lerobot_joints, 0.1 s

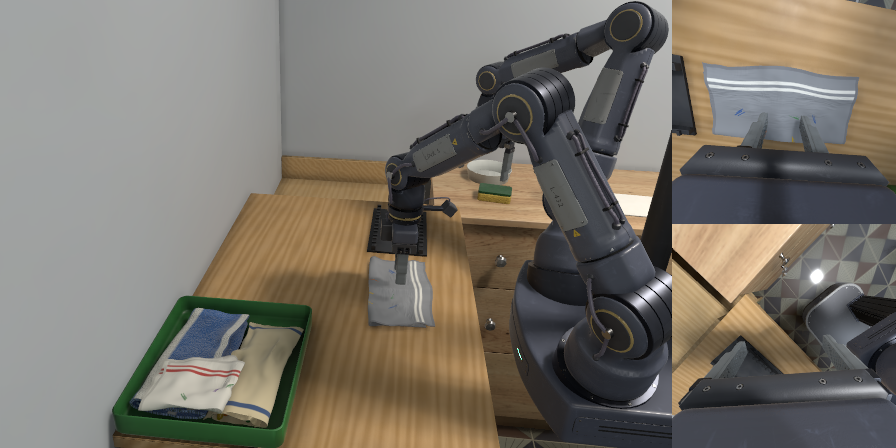R joints 29 -13 -13 117 -20 63 -89, 224 -441 154, 0 0 -100, -81 58 0, 110. L joints -48 51 -10 90 -9 53 52, 407 -94 52, 0 0 -100, -8 100 0, 46. Torso joints 485. Base. Camera 418 987 706, 10 -88 -46, -99 -13 2
{"right_j1.pos": 29.0, "right_j2.pos": -12.9, "right_j3.pos": -13.0, "right_j4.pos": 116.8, "right_j5.pos": -19.6, "right_j6.pos": 63.2, "right_j7.pos": -89.5, "right_grip.pos": 100, "left_j1.pos": -48.3, "left_j2.pos": 51.2, "left_j3.pos": -10.1, "left_j4.pos": 89.6, "left_j5.pos": -9.2, "left_j6.pos": 53.4, "left_j7.pos": 51.7, "left_grip.pos": 42, "t1.pos": 485.1, "forward.pos": 0.0, "left.pos": 0.0, "turn_left.pos": 0.0}

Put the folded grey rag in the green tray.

{"right_j1.pos": 29.0, "right_j2.pos": -12.8, "right_j3.pos": -13.0, "right_j4.pos": 116.8, "right_j5.pos": -19.7, "right_j6.pos": 63.2, "right_j7.pos": -89.4, "right_grip.pos": 100, "left_j1.pos": -48.1, "left_j2.pos": 51.6, "left_j3.pos": -10.1, "left_j4.pos": 89.9, "left_j5.pos": -9.3, "left_j6.pos": 52.7, "left_j7.pos": 51.7, "left_grip.pos": 42, "t1.pos": 485.1, "forward.pos": 0.0, "left.pos": -0.2, "turn_left.pos": 0.0}
